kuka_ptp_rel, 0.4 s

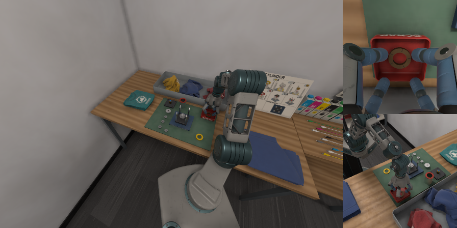R joints 51 -33 30 100 0 50 -31, 550 -256 70, 1 0 -100, 97 23 0, 61, tips 0 -40 157, 40 0 157, 0 40 158, -40 0 158. Torso joints 585. Base. Camera 16 149 733, 64 -12 -76, -18 -98 0

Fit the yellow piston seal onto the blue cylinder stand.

PTP_REL {A1 0.13, A2 -0.72, A3 -4.24, A4 2.47, A5 0.00, A6 1.74, A7 1.58}
GRIP(39.1)
SET_thumb({thumb_x 0.0, thumb_y 11.7, thumb_z -0.3})
SET_index({index_x -11.8, index_y 0.0, index_z -0.4})
SET_middle({middle_x 0.0, middle_y -13.4, middle_z -0.8})
SET_ring({ring_x 13.9, ring_y 0.0, ring_z -0.7})
